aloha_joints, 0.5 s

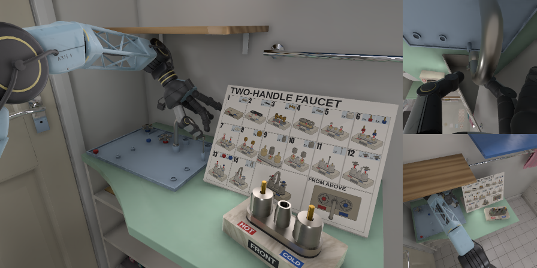R joints -17 34 -1 66 -37 85 14, 836 59 945, 12 -60 -79, 99 14 5, 24, tips 0 -25 176, 30 125 157, 0 23 178, -30 125 157. Torso joints 171. Camera 249 -393 1250, 72 56 -40, 61 -79 -1
[-0.305, 0.592, -0.021, 1.151, -0.643, 1.488, 0.250, 0.16, 0.000, -0.025, 0.176, 0.030, 0.125, 0.157, 0.000, 0.023, 0.178, -0.030, 0.125, 0.157, 0.171]

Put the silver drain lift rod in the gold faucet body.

[-0.317, 0.590, -0.028, 1.202, -0.662, 1.445, 0.283, 0.16, 0.000, -0.025, 0.176, 0.030, 0.125, 0.157, 0.000, 0.023, 0.178, -0.030, 0.125, 0.157, 0.171]
